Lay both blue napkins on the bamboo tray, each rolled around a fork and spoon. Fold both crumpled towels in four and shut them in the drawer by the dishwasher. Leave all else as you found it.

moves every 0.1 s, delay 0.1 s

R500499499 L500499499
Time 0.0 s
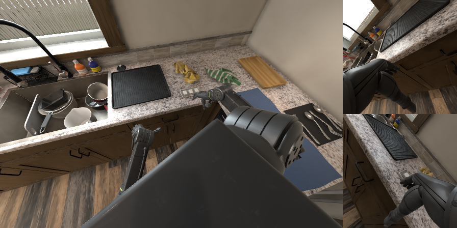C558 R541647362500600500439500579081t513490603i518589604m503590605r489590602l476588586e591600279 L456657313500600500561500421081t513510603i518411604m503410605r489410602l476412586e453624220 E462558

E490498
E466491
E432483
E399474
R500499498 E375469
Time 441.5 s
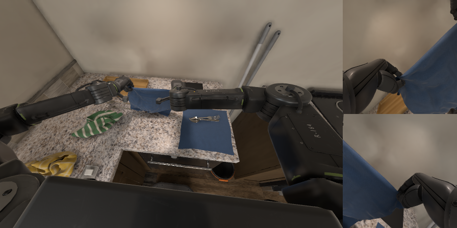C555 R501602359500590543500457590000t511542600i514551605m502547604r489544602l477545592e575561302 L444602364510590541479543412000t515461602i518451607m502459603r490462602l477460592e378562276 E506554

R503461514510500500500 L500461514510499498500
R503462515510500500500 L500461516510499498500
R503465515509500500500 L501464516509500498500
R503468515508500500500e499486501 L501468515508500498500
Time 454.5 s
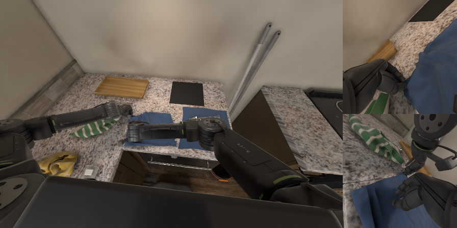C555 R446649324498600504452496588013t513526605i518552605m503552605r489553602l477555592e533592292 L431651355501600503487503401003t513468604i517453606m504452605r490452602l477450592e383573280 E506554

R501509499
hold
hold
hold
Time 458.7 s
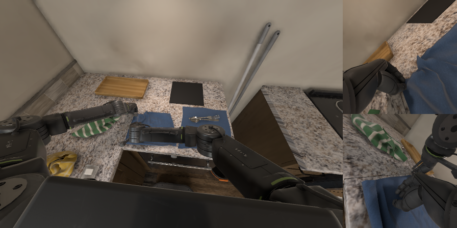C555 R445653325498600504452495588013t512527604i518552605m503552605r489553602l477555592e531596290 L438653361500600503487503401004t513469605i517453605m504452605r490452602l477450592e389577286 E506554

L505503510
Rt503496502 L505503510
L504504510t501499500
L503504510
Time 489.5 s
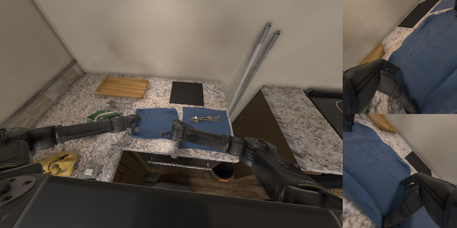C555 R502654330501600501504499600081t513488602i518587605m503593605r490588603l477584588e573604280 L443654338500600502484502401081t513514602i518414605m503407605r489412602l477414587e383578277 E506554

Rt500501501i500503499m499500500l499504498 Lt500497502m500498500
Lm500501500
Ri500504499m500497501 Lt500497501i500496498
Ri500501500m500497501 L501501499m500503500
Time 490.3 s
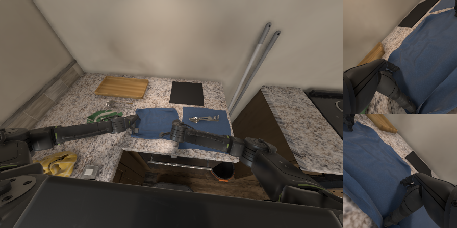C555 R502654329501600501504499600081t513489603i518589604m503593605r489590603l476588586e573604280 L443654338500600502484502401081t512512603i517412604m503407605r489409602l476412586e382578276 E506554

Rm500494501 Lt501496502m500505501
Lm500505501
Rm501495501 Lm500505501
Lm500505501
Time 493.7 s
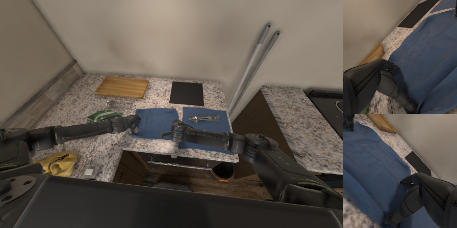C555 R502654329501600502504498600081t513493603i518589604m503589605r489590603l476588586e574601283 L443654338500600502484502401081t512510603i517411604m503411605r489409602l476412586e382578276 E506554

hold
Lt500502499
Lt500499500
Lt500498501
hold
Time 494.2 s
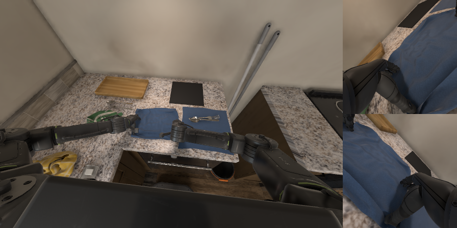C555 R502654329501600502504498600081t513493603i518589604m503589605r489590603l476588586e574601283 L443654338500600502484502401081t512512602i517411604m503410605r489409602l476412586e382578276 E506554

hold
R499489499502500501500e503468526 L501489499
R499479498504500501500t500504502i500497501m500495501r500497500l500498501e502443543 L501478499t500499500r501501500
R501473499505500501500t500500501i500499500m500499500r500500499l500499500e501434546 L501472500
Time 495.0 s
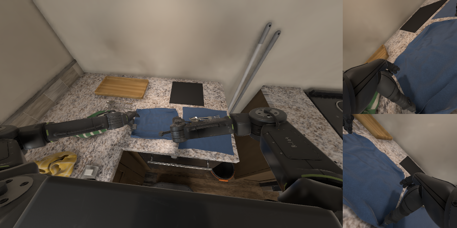C555 R502645329500600508504492600081t513493604i518587605m503587605r489587602l476586587e574581296 L443645338500600501484501401081t513509604i517413605m503413605r489412603l476414587e380574275 E506554

R500495516t500514502i500495501m500498500r500495500l501496502e492479511 L501496510t500488502i500504501m500502500r500505500l500503502
R499496521498500500500t500504500i500497500m500496500r500497500l500499501e491481510 L501496513500501500500t500497500i500501500r500501500l500499500
R499496524t500503499i500493500m500493500r500493500l500497502 L500497514t500493500i500505500m500507500r500504500l500502501
R498496527t500499499i500492499m500489500r500496500l500493503 L500497516501501500500t500499499i500509499m500511500r500509500l500507503
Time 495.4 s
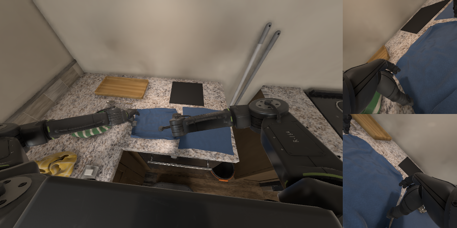C555 R502644335500600506504494600068t513501605i518581606m503584606r490582602l476583588e572574300 L443644342500600501484501401073t513501605i517416606m503415605r489416603l476415587e381573277 E506554

R498496528499500500500t500503499i500491499m500489499r500494500l501492503 L500498518t500495500i500511500m500512500r500511500l500510504
R498497531499500500500t500508500i500491500m500489500r500491500l501491502 L500498520t500492500i500510500m500512500r500511500l500511502
R498498533499500500500t500509500i500497500m500499500r500493500l500495501 L500498522t500493500i500505500m500511500r500510500
R498499535499500500500t501521498i500491500m500496500r500493500l500495500e485496505 L500498524t500490500i500504500m500505500r500505500
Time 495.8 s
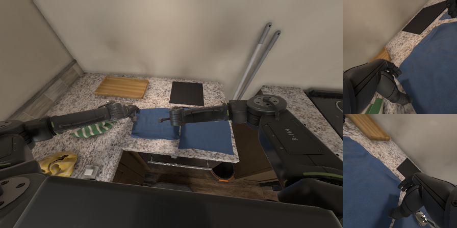C555 R501643345500600504504496600052t513506605i518570605m503571605r490573602l477573592e569572301 L443643348500600501483501401053t513494605i517428606m504429606r489428603l477429592e383574279 E506554

R497499536499501501500t500502500i500496500m500496500r500498500l500496500e483496505 L500499526t500490500i500506500m500505500r500505500l500503500
R497501536499501501500t500503500i500495500m500491500r500495500l500495500 L500501528t500495500i500505500m500505500r500505500l500506500
R497505535499502501500t499501500i500495500m500495500r500495500l500495500 L500505528t500497500i500505500m500505500r500505500
R497508531t500503500i500495500m500495500r500495500l500495500 L500507526t500496500i500505500m500505500r500505500l500505500
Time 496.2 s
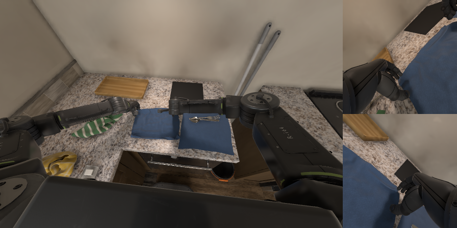C555 R500643357500600502505498600038t513514605i518565605m503565605r490568602l477568592e564571303 L443644357500600501483501401037t513485605i517434606m504436606r489435603l477434592e386575283 E506554

R498509525500502500500t500504500m500496500r500495500l500495500 L501508522t500495499m500502499
R499505515t500507499i500496499m500497499r500495500l500497500 L501505514t501483496i500509498m500505498
Rt501518496i500490498m500494499 Lt500497499i500503499m500502499
R500500500t500501500i500499500m500499500 Lt501489498i500507499m500504500
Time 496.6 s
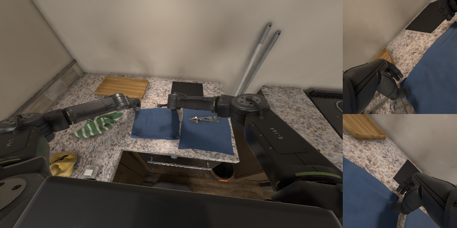C555 R499646365500600501507499600027t513521604i518559605m503561605r490561602l477562592e558573303 L442646364501600501483501401021t513475603i517442605m504441604r489439603l477438592e390576287 E506554

Rt500495501i500503501 Lt499508502i501497501m500498501
hold
hold
L500500499500501500500
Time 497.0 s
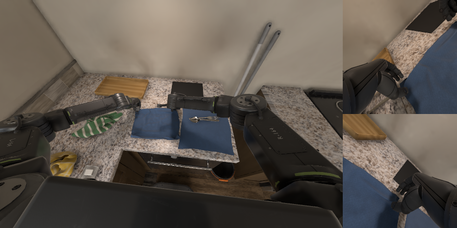C555 R498646366500600502507498600027t513520604i518560605m503560605r490560602l477562592e557573303 L442646364500600502483502401027t512480604i518441605m504440605r489439603l477438592e390577288 E506554

hold
hold
hold
R502501499 L501500499
R502504499 L501503499
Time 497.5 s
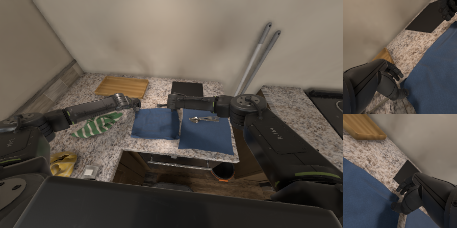C555 R498646366500600502507498600028t513519604i518560605m503560605r490560602l477562592e557573303 L442647364501600501482502402029t512482605i518440605m504440605r489439603l477438592e390577288 E506554

R502507499 L501506500
R501509499 L501508500
R501510500 L500509500
R501511500 L500509500
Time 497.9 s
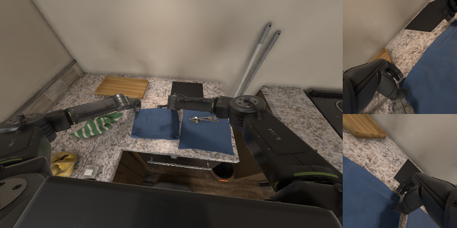C555 R499648366500600502507498600028t513519604i518560605m503560605r490560602l477562592e556575303 L442648365501600501482501402029t512482605i518440605m504440605r489439603l477438592e391578288 E506554

R502510500 L500509499
R502509499 L501508499
R502507499 L501506499
R501505499 L501504499
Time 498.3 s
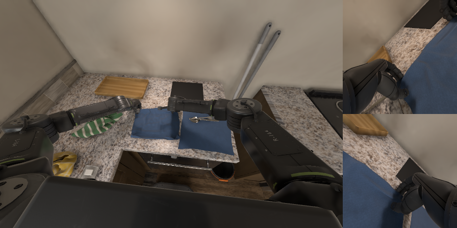C555 R499652366500600502507498600029t513519604i518560605m503560605r490560602l477562592e555577302 L442652365501600501482501402029t512482605i518440605m504440605r489439603l477438592e392579288 E506554

hold
hold
hold
hold
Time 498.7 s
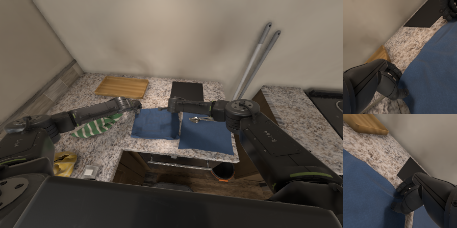C555 R499653366500600502507498600029t513519604i518560605m503560605r490560602l477562592e555578302 L442653365501600501482502402029t512482605i518440605m504440605r489439603l477438592e392580288 E506554

R501501498 L501501499
L501502499
R501502499 L501504499
R501502499 L501504499
R501503499 L501505499
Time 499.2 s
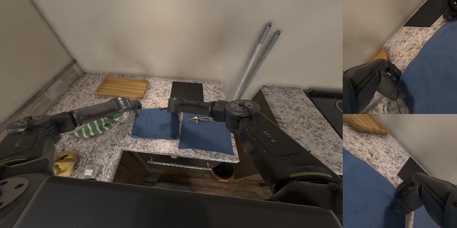C555 R499653366500600502507498600028t513519604i518560605m503560605r490560602l477562592e554578302 L442654365501600502482502402029t512482605i518440605m504440605r489439603l477438592e393580288 E506554

Lt501500500
L501504500
Rt499498501 L500503500
hold
hold
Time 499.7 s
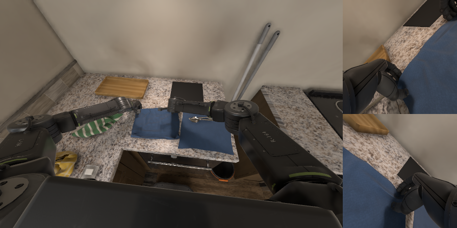C555 R499654367500600502507498600028t513520604i518560605m503560605r490560602l477562592e554578302 L442654366500600501482501402029t512482604i518440605m504440605r489439603l477438592e393580289 E506554

Rt500498500 L501503499
Rt500497500
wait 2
R501503499500500500500
Lt501500501
R501503499499500500500t500500501i500499500m500499501r500499500l500499500 L501503499501500500500t501498500i500502500m500502500r500502500l500502500
Rt500506499i500495499m500498500r500494500l500494500 Lt501491498i499505499r500506500l500506500
R501502500500500500500t501516496i500490498m500496499 L501504500t502480495i499511498m500505499
Rt503527491i500485496m500493498r500494500l500494500 Lt503470488i499516495m500508497r500505500l500505500
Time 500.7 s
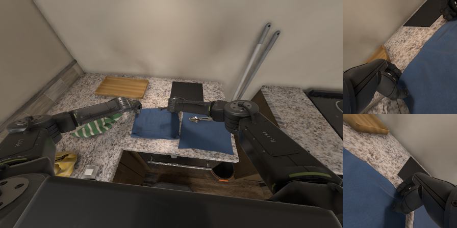C555 R499654367500600501507499600026t513520604i518559605m503559605r490559602l477561592e554578302 L442654366500600502482502402026t512480604i518442605m504441605r489441603l477440592e393580289 E506554

R502502500t503528488i499485495m500492498l500496500 L501502500501500500500t503472488i500515495m500509498r500503500l500503500
R502502499501500500500t502518492i499489496m500493499r500496500l500496500 Lt502484493m500507499r500504500l500504500
Rt501509497i499492498r500496500l500496500 L501502498t501491496i500508498m500503500
Rt502504499i500493498m500498500r500496500l500496500 L502503499501500500500t501493498i499508498m500502500r500504500l500504500
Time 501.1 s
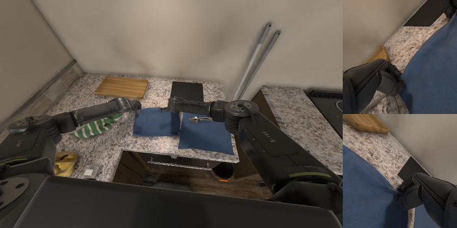C555 R499654366500600501507499600000t513540599i517549603m503551603r490552602l477554592e554578302 L442654366500600503482503402000t514460599i518450603m504450603r489447603l477445592e393581288 E506554

R502502500t501502500i500493499r500497500l500496500 Lt501497500i499507499r500504500l500504500
R501503500501500500500t501499501i500495499m500499501r500497500 L502503500501500500500t500500501i500505500m500500501
R501503500i500495499l500498500 L501504500i500505499m500500501r500503499l500503500
R501503500501500500500i500495499r500498500l500498500 L501504499501500500500m500501501
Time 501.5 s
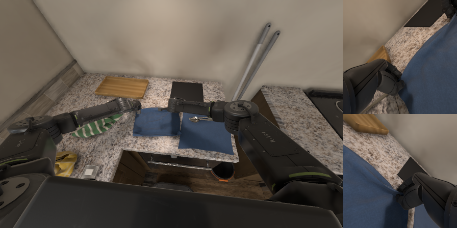C555 R499654367500600503507497600000t513539600i517549604m503550603r490548602l477549592e554579302 L442654366501600504482504402000t513462600i517451604m504451603r489452603l476450592e393581289 E506554

R501503500501500500500t501502500i500494499m500499500r500498500 Lt501497499i500505499r500502500l500502500
R501503500502500500500t501507498i499493498m500498500 L501504498501500500500t502494498i500506499m500502500
Rt502511495i499491496m500497499l500499500 L501504499501500500500t502490496i499508498m500502499
Rt503517492i499488495m500495498r500499500l500499500 L501504499501500499500t503482491i499512495m500505498r500502500l501501500
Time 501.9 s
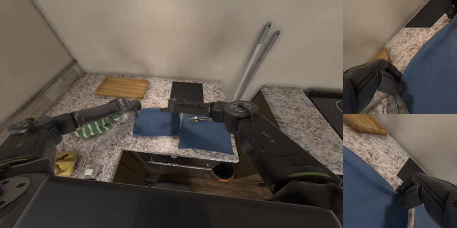C555 R499654367500600505507496600000t513537601i518547604m503548604r490546602l476548592e554579302 L442654367501600506482506402000t513463601i518452604m504452604r489454602l476452592e393581288 E506554

R502503500501500500500t504519490i500486494m501494498r500499500l500498500 Lt504479489i499514494m500506498
Rt504522488i500483493m501494498 L501504499501500500500t504476486i499516493m500507497l500501500
R501504500501500500500t504523486i499482492m501494497r500499500 Lt505476486l500501500
R501503500m500493497r500498500 L501504500t505475485i499517492m501507497r500501500l500502500
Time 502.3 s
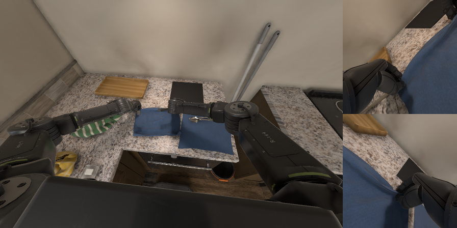C555 R499654368500600506507494600000t513539601i518547604m504546604r490545602l476546592e554579302 L442654367502600507483507402000t512462601i518453604m503454604r489455602l477453592e393582288 E506554

Rt506523486i502481492l501499500 L501504500500500500500i499518492
R501503500500500500500 Lt505475485r500502500
hold
Rt506524485m501492496r500499500l500499500
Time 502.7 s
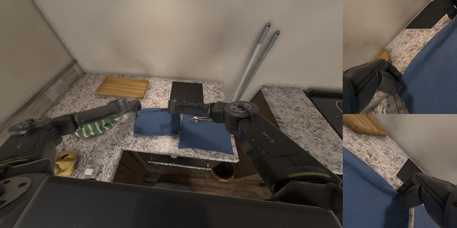C555 R499654368500600507507493600000t511539601i516547605m503546604r490543602l477545592e554579302 L442654367502600508483508402000t512462601i517452605m504455604r489457602l477455592e393582288 E506554

Ri500481491 Li500519492l500501500
hold
Lm500507497
Lt505474484i500519491
Lm501507497
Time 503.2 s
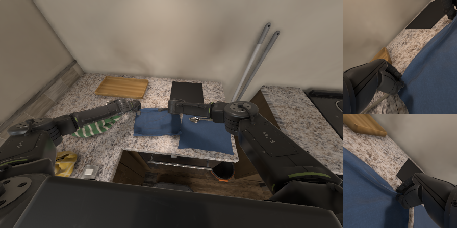C555 R499654368500600507507493599000t512540601i519545605m504546604r490542602l477544592e554579302 L442654367502600508483509402000t512462601i516452605m503455604r489458602l477456592e392582288 E506554

Li500520491r500501500l500501500
Lt505474484m501508496
hold
hold
hold
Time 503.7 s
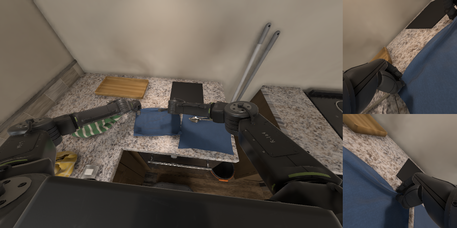C555 R499654368500600507507493599000t512540601i519545605m504546604r490542602l477544592e554579302 L442654367502600509483509402000t512461601i518452606m503455604r489459602l477457592e393582288 E506554

Lr500501500
Lt505474484i498521490
hold
Li498521490
Lm501508496l500501500
R500502499 L502503498
R500495499 L501496498
R500486499 L501487498
R500472497501500500500 L500473498500500500500
R500461492502499500500l500499500 L500461495502501500500
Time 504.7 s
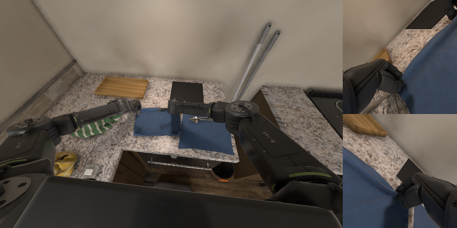C555 R499653367500600507507493600000t512540601i519545605m504546604r490542602l477544592e555578301 L442653366502600508483508402000t513460602i519452606m504456604r489459602l477458592e392581287 E506554

R501456485505498499500e520477505 L500454490505502499500
R500454480508498499500e521476504 L499454486507503499500
R500455477511497499500e521478503 L498455484510504498500
R499456476513497499500e520481501 L498456483512504497500
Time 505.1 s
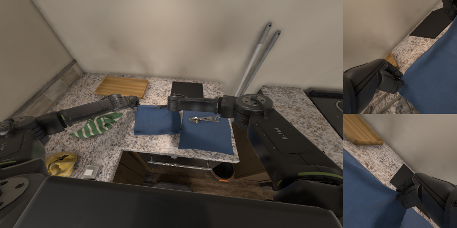C555 R499639364501599512505488599000t512540601i519545605m504546604r490542602l477543592e561572303 L442639364502599512481512403000t513460602i519452606m504456604r489460602l477458592e387576283 E506554

R499456478514497499500e516482501 L499456484513504497500
R500455481514498499500e513481501 L499456486513504497500
R501455487514498500500 L499456490513503497500
R501455492513498500500 L500455494512501497500
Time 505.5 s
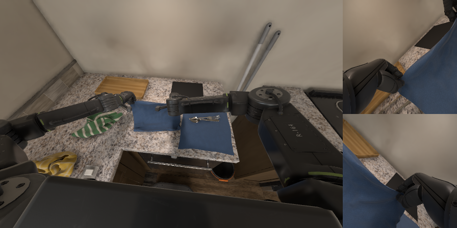C555 R498625357501596527502473596000t512540601i519545605m504546604r490542602l477543592e568565303 L441625360506596526477527406000t513460602i519452606m504456604r489460602l477458592e380570276 E506554

R501455496513499500500 L501454497512500497500
R501454497513499499500e502470503 L501454498512500497500
R501453498513499499500e496452504 L501454499513500497500e496492493
R501452498513499500500e490437503 L500453500513500496500e494487491
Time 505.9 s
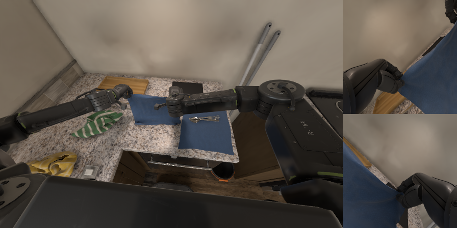C555 R498609356500591541500459591000t512540601i519545605m504546604r490542602l477543592e571559304 L441609359509592539478540411000t513460602i519452606m504455604r489460602l477458592e376565271 E506554

R502453498513500500500e486433500 L500453501513500496500
R502453499512500500500e483435496 L501453502513501496500
R503457499512500500500e484443493 L502457503512501497500
R503461500510500500500e486452491 L502462504511500498500
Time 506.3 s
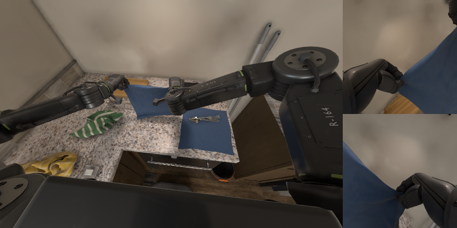C555 R498594356500584555500445584000t512540601i519545605m504546604r490542602l477543592e567538304 L441594360513584552480554418000t513460602i519452606m504455604r489460602l477458592e374561268 E506554

R502469500508500500500e489464491 L502469505509500498500
R502478500506500500500e491475493 L502477504506500498500
R501487499 L501487502504500499500
hold
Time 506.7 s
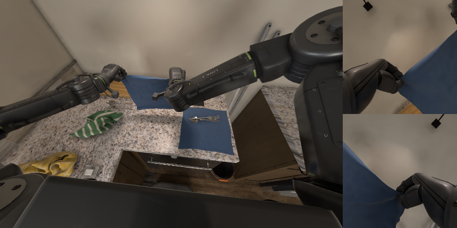C555 R499582357500578563500437578000t512540601i519545605m504546604r490542602l477543592e564524301 L441582362515578561481563424000t513460602i519452606m504455604r489460602l477458592e374559268 E506554

hold
R501499499
hold
hold
hold
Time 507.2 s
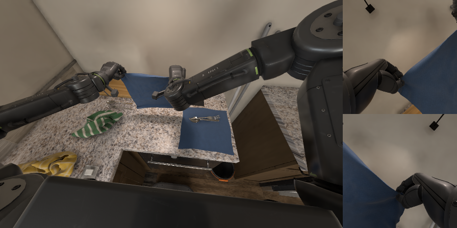C555 R499581357500577564499436577000t512541601i519545605m504547604r490542602l477543592e563522301 L441581363516577562481564426000t513460602i519452606m504455604r489460602l477458592e374559267 E506554

hold
hold
hold
hold
hold
Rm500491496
hold
Rr500499500
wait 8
Rt506523486
hold
hold
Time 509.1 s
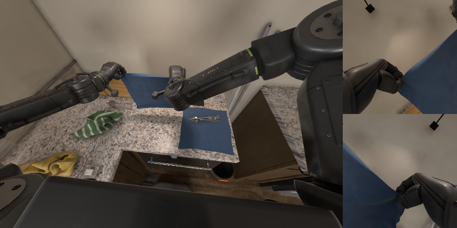C555 R499581357500577564499436577000t512541600i519545605m503547604r490541602l477543592e563522301 L441581363516577562481564426000t513460602i519452606m504455604r489460602l477458592e374559267 E506554

hold
hold
Rt505523485i497482491
hold
